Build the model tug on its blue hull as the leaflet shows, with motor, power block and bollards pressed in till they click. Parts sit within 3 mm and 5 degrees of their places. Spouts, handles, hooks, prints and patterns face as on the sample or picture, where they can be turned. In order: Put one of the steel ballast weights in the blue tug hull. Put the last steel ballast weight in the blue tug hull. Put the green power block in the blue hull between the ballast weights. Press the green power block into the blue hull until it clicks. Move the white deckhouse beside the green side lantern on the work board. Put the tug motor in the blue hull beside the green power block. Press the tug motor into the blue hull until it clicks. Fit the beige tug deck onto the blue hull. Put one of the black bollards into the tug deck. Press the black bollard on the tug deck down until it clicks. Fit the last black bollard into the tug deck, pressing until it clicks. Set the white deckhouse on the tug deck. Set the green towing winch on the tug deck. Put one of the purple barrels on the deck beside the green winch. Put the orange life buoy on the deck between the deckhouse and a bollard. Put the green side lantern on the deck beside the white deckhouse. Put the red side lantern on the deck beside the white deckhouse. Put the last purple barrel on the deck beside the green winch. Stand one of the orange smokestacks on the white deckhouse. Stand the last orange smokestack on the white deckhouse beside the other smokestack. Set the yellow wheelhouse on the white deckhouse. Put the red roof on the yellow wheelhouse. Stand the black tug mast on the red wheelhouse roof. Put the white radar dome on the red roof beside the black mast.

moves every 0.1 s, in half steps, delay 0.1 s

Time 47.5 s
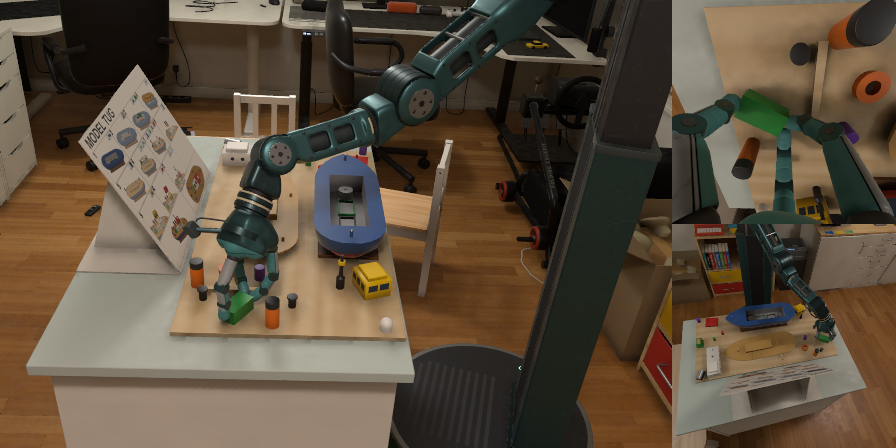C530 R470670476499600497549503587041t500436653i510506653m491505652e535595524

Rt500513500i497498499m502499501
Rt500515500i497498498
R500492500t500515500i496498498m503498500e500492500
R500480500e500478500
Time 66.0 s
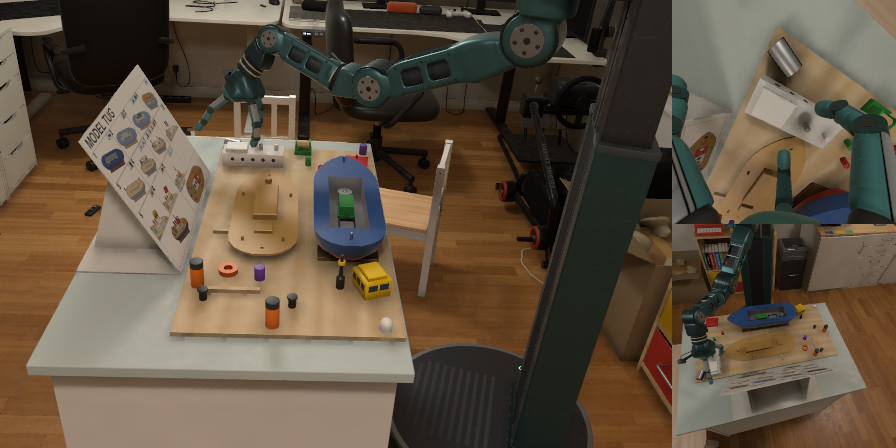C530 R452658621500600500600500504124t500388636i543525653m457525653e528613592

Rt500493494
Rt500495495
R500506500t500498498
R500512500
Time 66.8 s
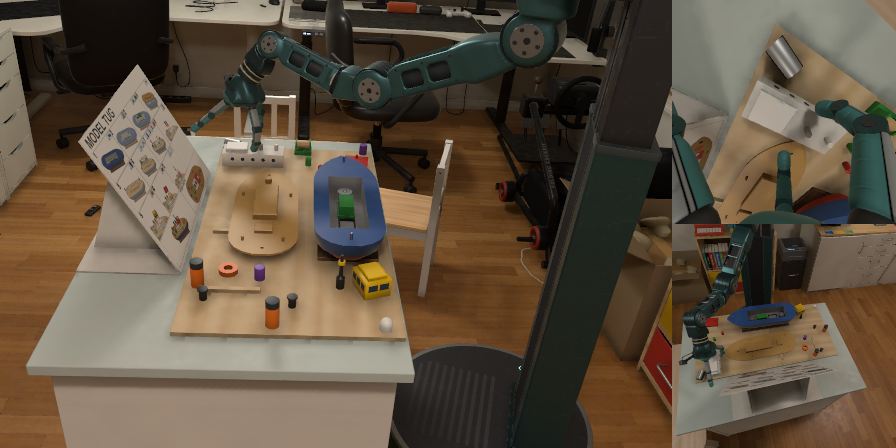C530 R452662621500600500600500504131t500379628i543525653m457525652e528614592

R502536500t500501500
R500530500
R500522500t500501501
R500512500t500502501
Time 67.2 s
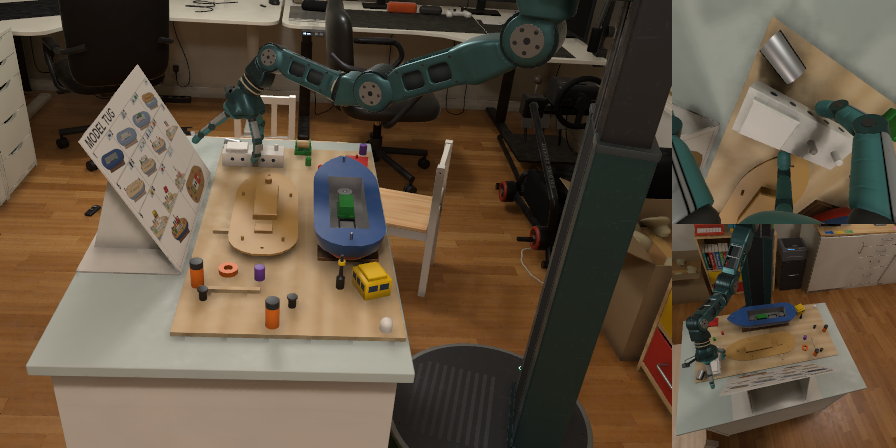C530 R452670621500600500600500503129t500381629i543525653m457525652e529615591

hold
hold
R500500500t500502501
hold
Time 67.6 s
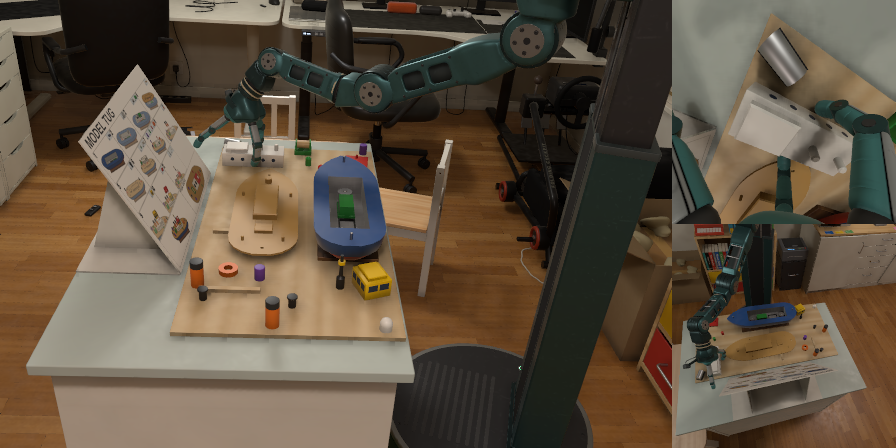C530 R452671621500600500600500503128t500383631i543525653m457525652e529615591

Ri491495500m510494500
hold
Ri492495500
hold
Ri494497499m504497500
Ri492495498m506496499
Ri490494498m508495499
Ri489494497m509495498
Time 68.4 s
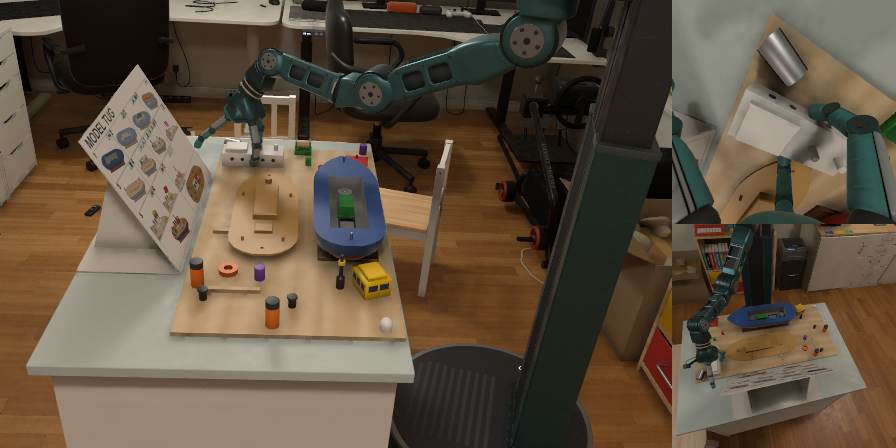C530 R452671621500600500600500503115t500384631i535520653m465520653e529615591

Ri488493497m511494498
Ri487493497m512493497
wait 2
R500494500
R500488500
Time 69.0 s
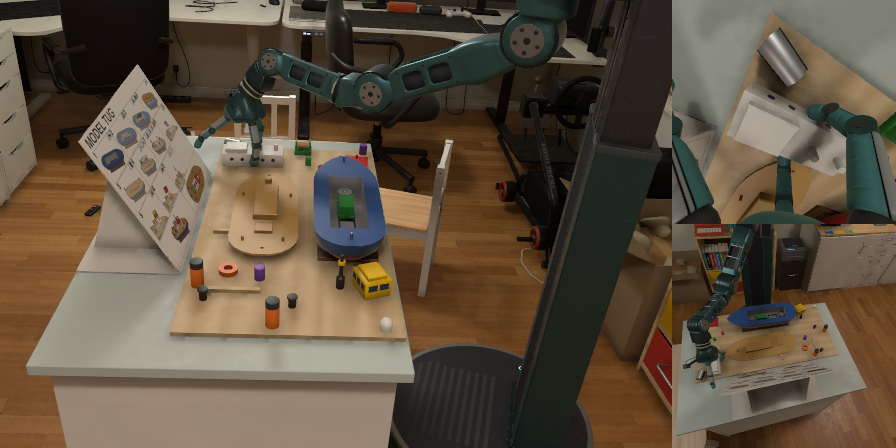C530 R452671621500600500600500503114t500384631i534520653m465520653e529615591

R500476500
R502468500
R512464499
R522468500
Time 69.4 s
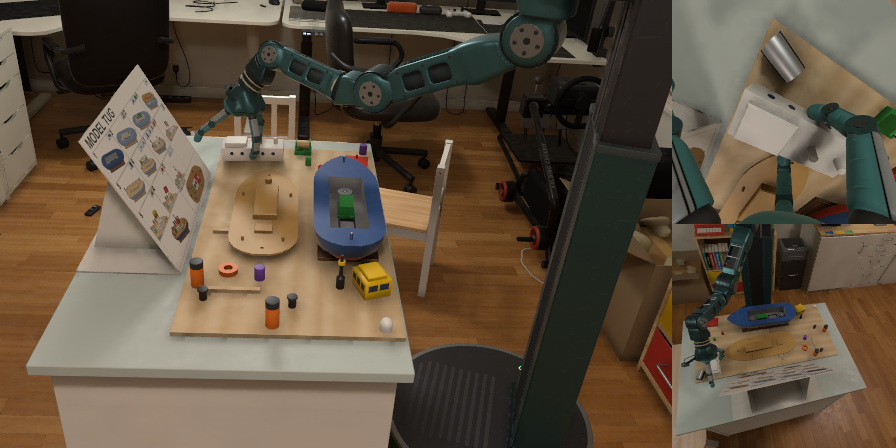C530 R453666621500600500600500503114t500384631i534520653m465520653e529615591

R536478501
R546490502
R552498501
R552500501
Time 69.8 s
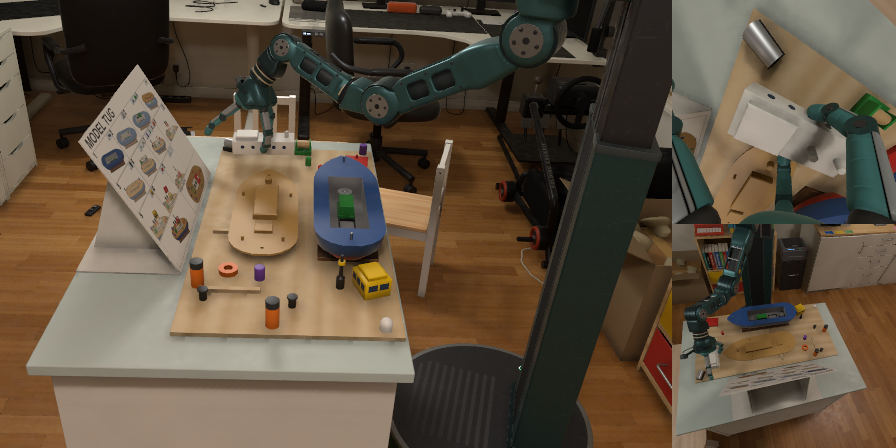C530 R460663621499600500600500503114t500384631i534520653m465520653e533622591

R550502501
R546508502
R536520501
R522530500
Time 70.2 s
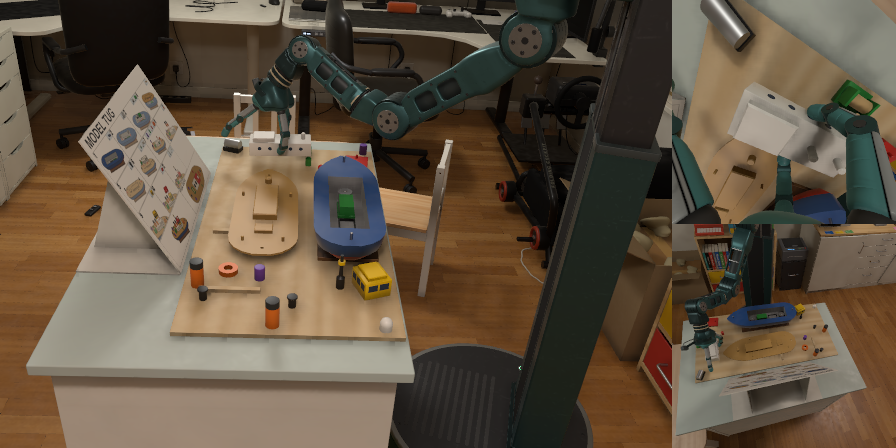C530 R470664622499600500600501503114t500384631i534520653m465520653e540630590

R510532501
R504530500
R500522500
R500514500
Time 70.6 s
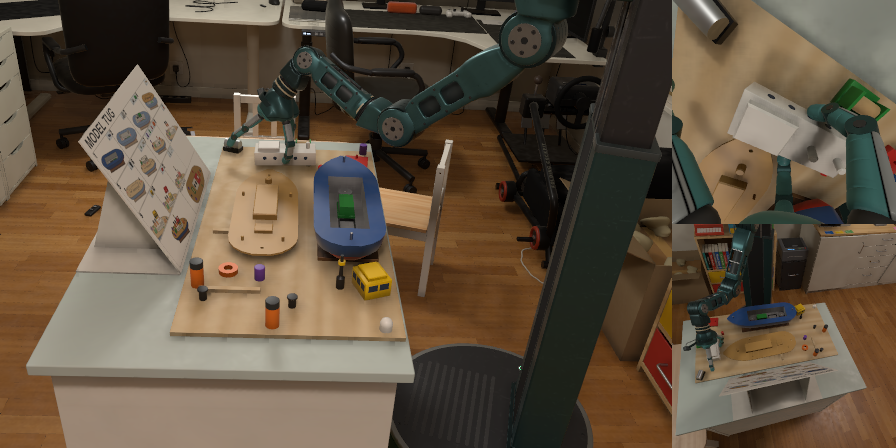C530 R472670622500600500600500503114t500384631i534520653m465520653e543634589

hold
hold
hold
Ri511506500m489506500
Ri512507500m488507500
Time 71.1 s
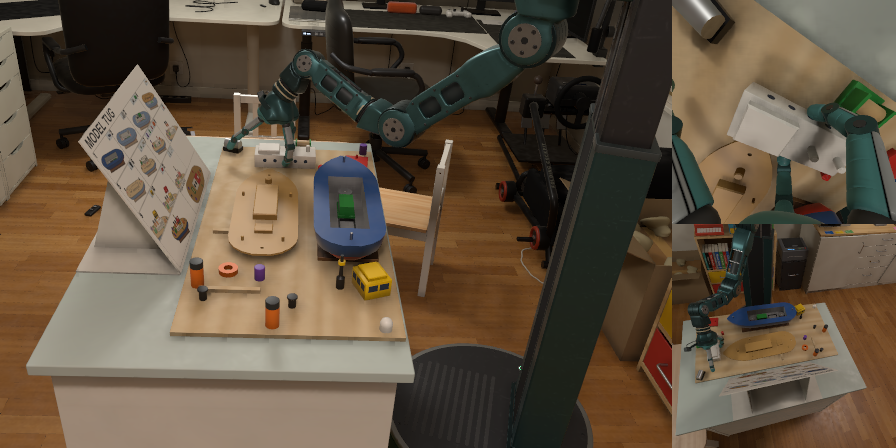C530 R472671622500600500600500503115t500384631i534520653m465520653e544634589

Ri512507500m488507500
R500500500m494503500
Ri501500500m501500500
Ri498499500m503498500
Ri497498500
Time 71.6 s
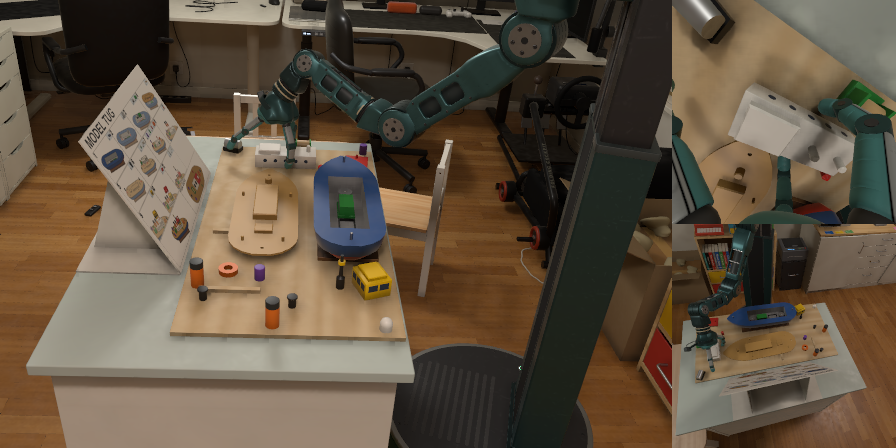C530 R472671622500600500600500503132t500384631i546527653m453527653e544634589

hold
hold
hold
R500494500m501500499
R500484500
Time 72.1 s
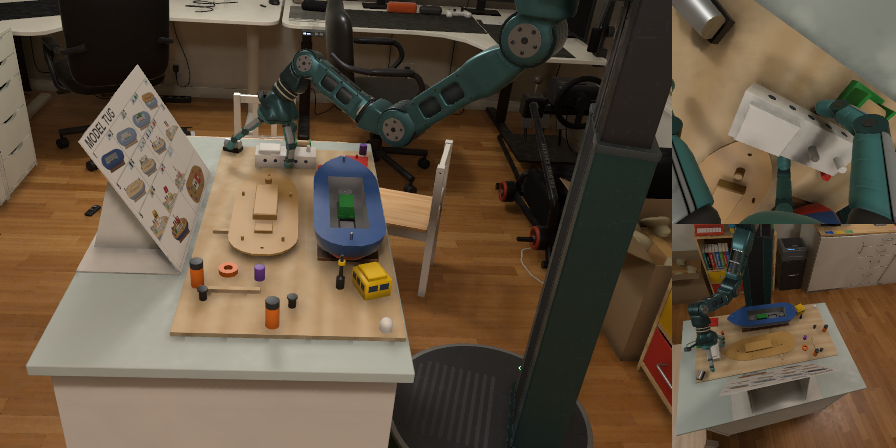C530 R472671622500600500600500503128t500384631i544525653m456525653e544634589

R500468500
R500456500
R500452500
R500458500
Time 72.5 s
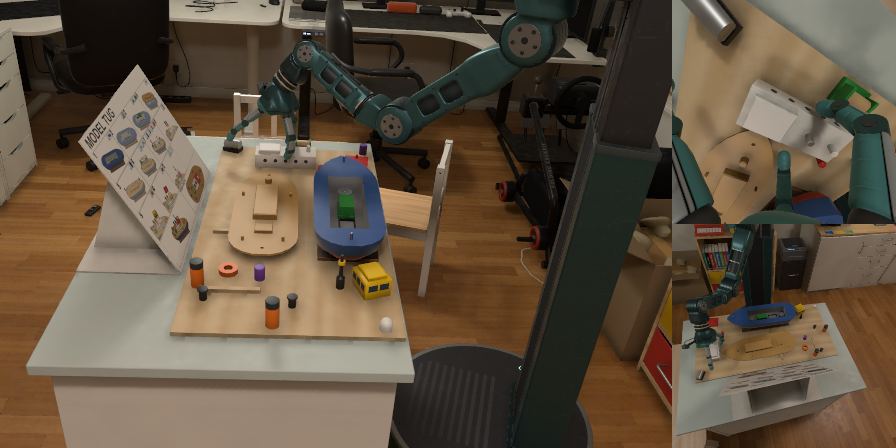C530 R472664622500600500600500503128t500384631i544525653m457525652e542633590

R500470500
R500480500
hold
hold
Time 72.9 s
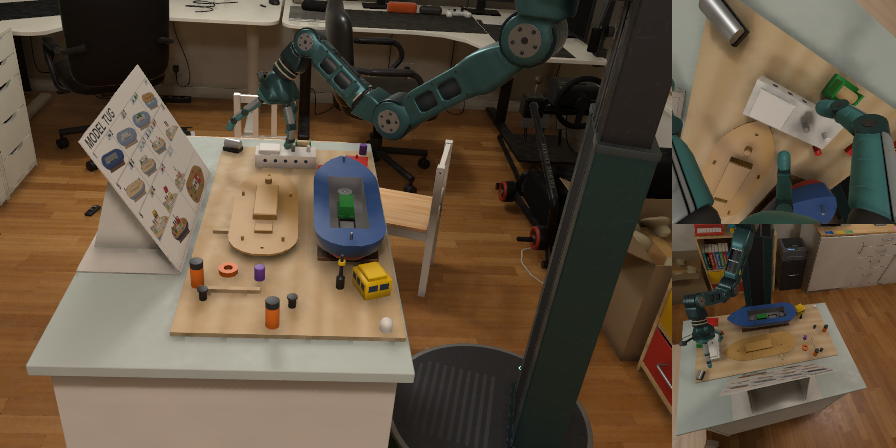C530 R472659622500600500600500503128t500384631i544525653m457525652e541630591

R500500500
hold
Rt500520515i498499499m502499500
R494496503t500540521i493496499m507496500
R485490509500502500500t500540517i490494500m510494500
R472482516500510500500t500528507i490494500m510494500
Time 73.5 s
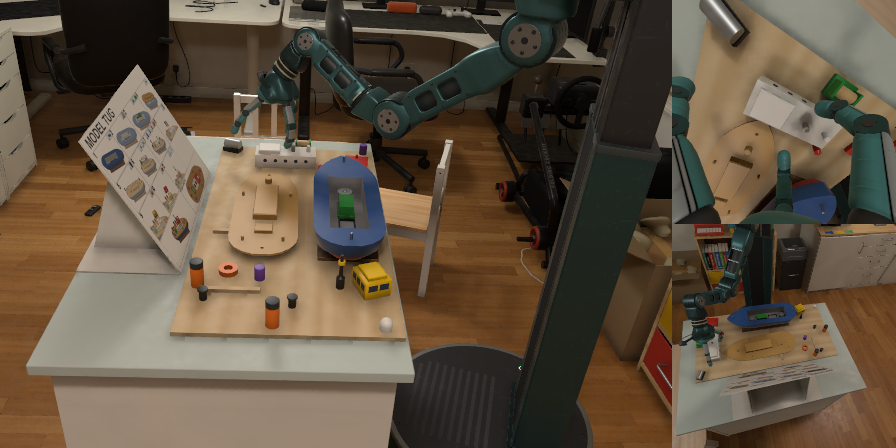C530 R472658622500600500600500503112t500403645i541524652m459524652e540630591

R460476522500518500500t500518501i495497500m504498500
R447470527500526500500t500515500i496498500m504498500
R441466533500530500500t500515500i497498500m503498500
R441464533500532500500t500515500
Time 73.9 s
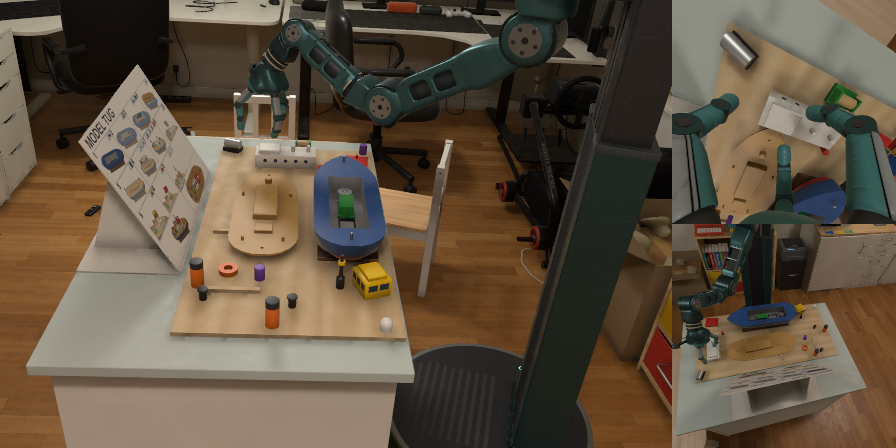C530 R464654626500600500600500491076t500436652i533519652m467519652e534621594

R445466531500530500500t500513500
R451472526502524502500t500512500
R460476522502518502500t500512500
R472484516t500512500
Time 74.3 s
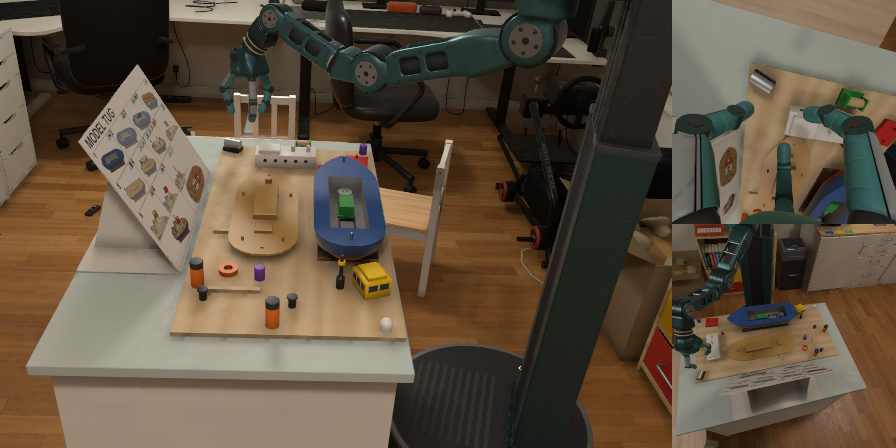C530 R453647633501600499596499471061t500454652i530517652m470517652e526604596

R483488509t500508499i489493497m511493497
R492496503t500501500i500500501m500500501
Rt500504499i497498499m503498499
R500500500500502500500t500501500i505503501m495503501
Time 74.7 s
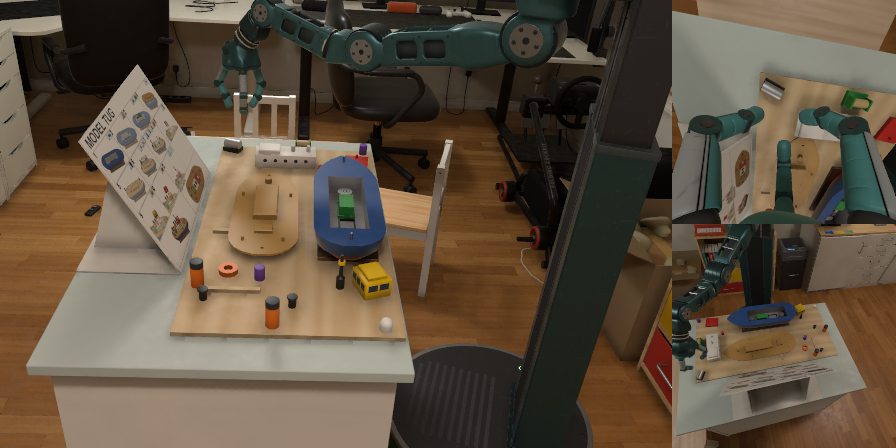C530 R449645635500600500594500467045t500464652i525514651m475514651e523595597

Rt500501501
R500502500500500500500
hold
hold
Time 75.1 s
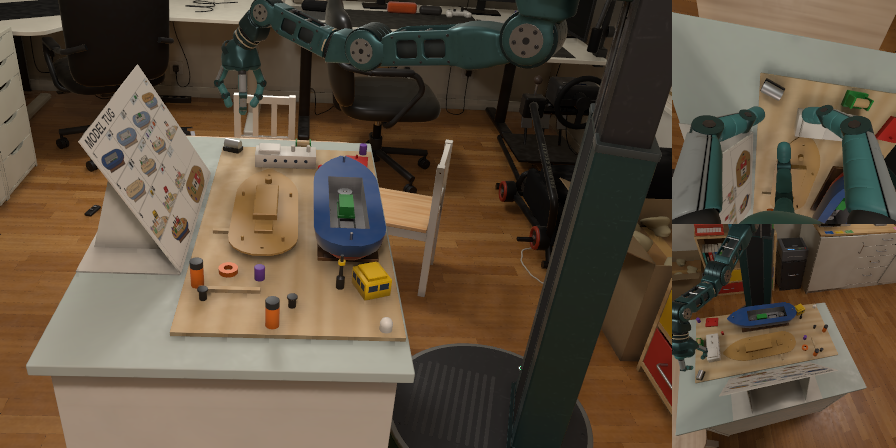C530 R449645635500600500594500467051t500465653i529517652m471517652e523595597

hold
R500508500e500512500
R500526500e500530500
R500544500e500546500
R500552500e500552500
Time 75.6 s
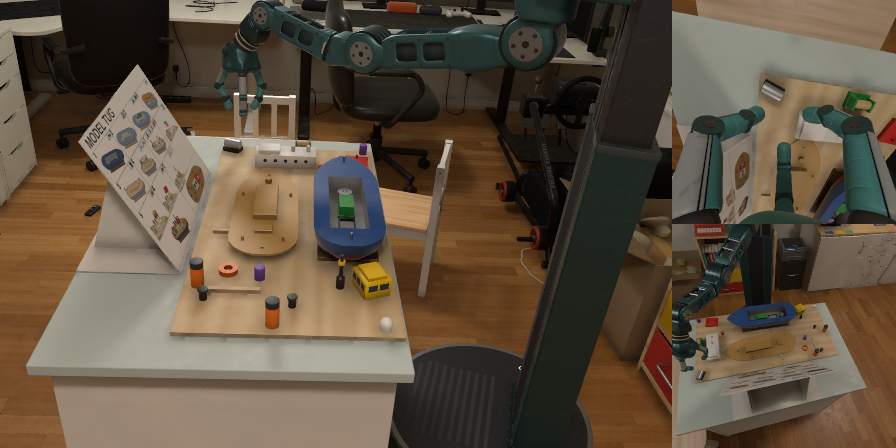C530 R449647635500600500594500467052t500465653i529517652m471517652e523597597

R500552500e500552500
R500546500e500548500
R500532500e500536500
R500516500
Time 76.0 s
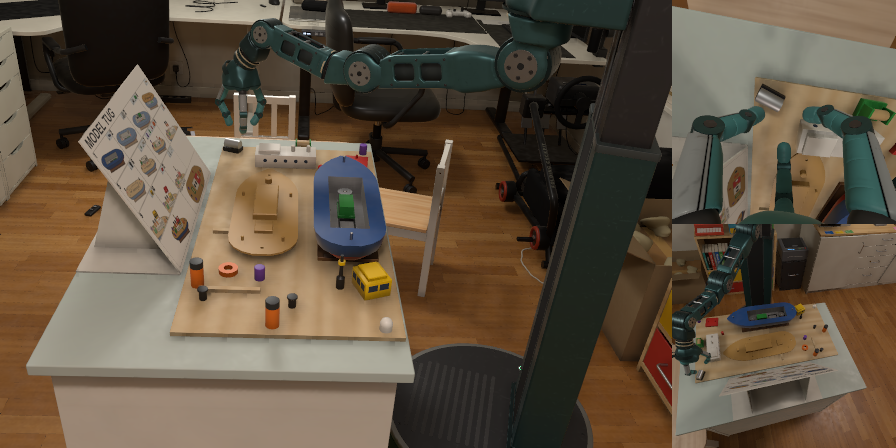C530 R449658635500600500594500467052t500465653i529517652m471517652e523608597

R500502500
hold
hold
hold
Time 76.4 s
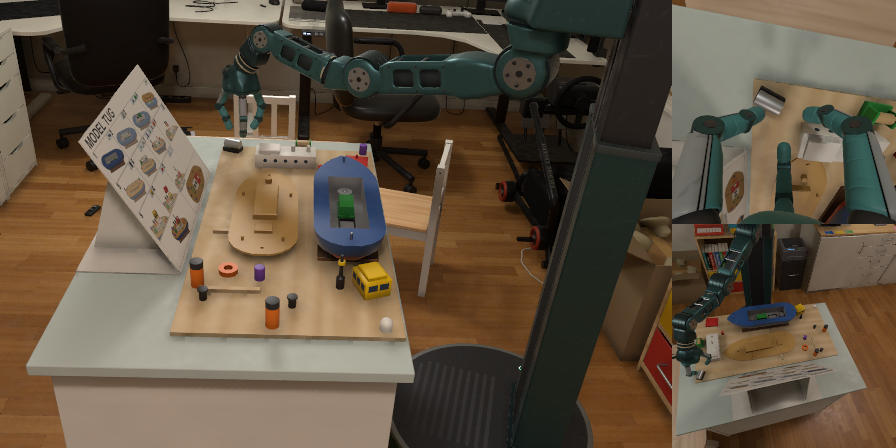C530 R449660635500600500594500467052t500465653i529517652m471517652e523610597

Rt500488499i491495500m509495500
Rt500473500i490494503m510494503
Ri490494502m510494502
Ri489494501m511494501
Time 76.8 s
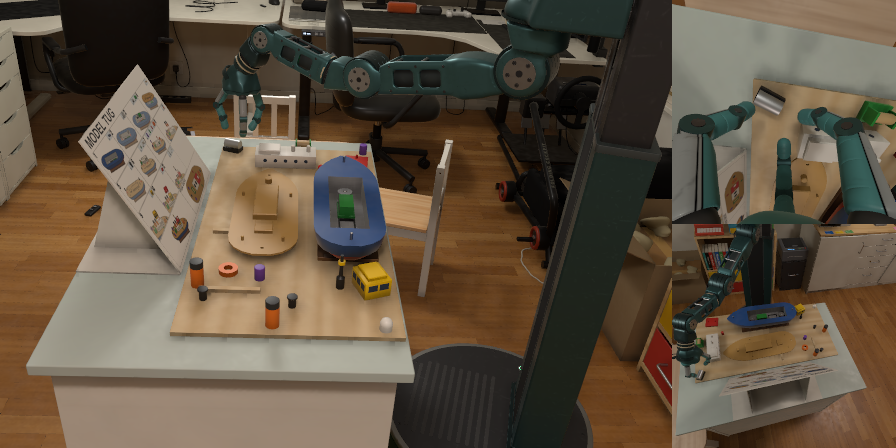C530 R449660635500600500594500467054t500447653i523513654m477513654e523610597

Ri488493498m512493498
hold
hold
hold
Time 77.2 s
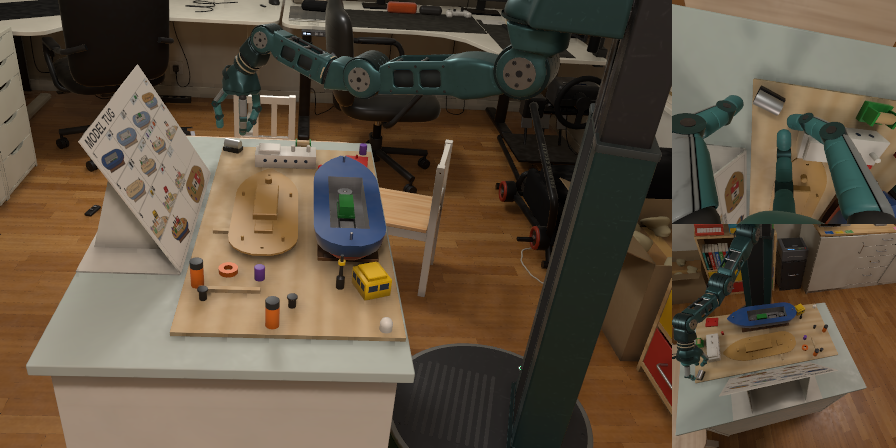C530 R449660635500600500594500467041t500439653i511506653m489506653e523610597

hold
R500506500
R500512500
R500526500
R500534500
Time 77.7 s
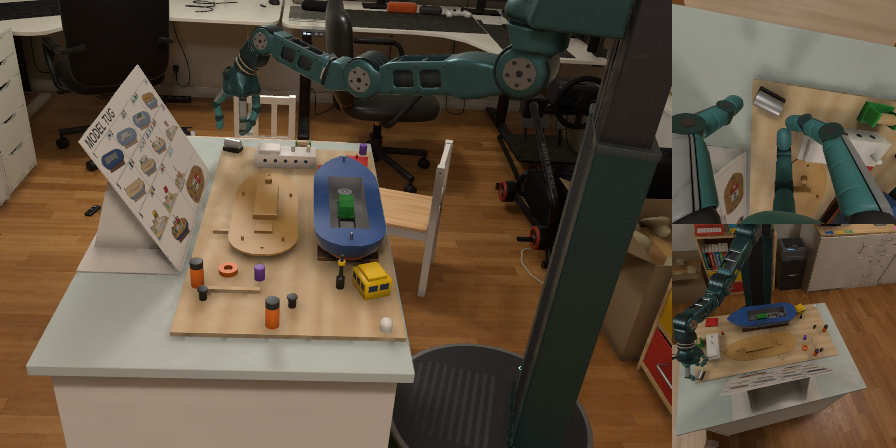C530 R449661635500600500594500467039t500439653i510505653m490506653e523610597

R500538500
R500532500
R500522500
R500514500
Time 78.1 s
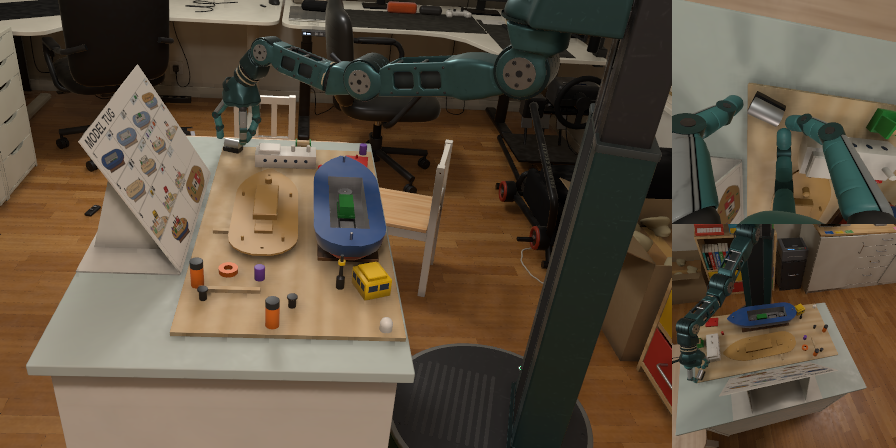C530 R449668635500600500594499467039t500439653i510505653m490506653e523611597

hold
hold
hold
Rt500513500
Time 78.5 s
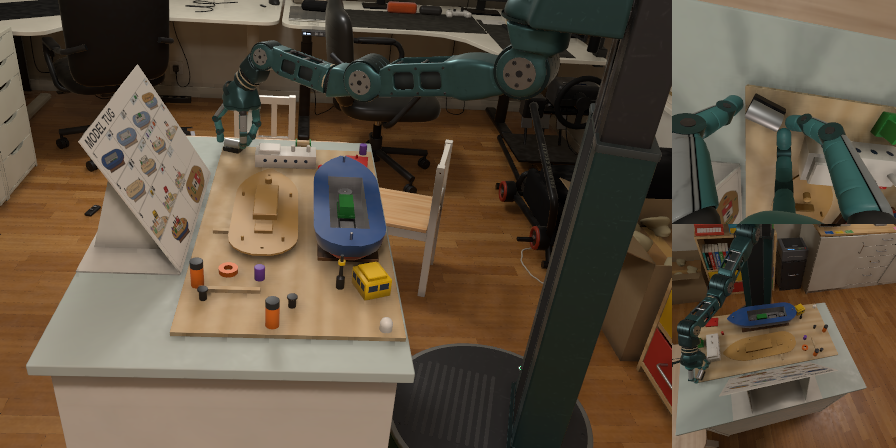C530 R449670635500600500594500467039t500439653i510505653m490506653e523612597

hold
Rt500513500
Rt500512499
Rt500513498
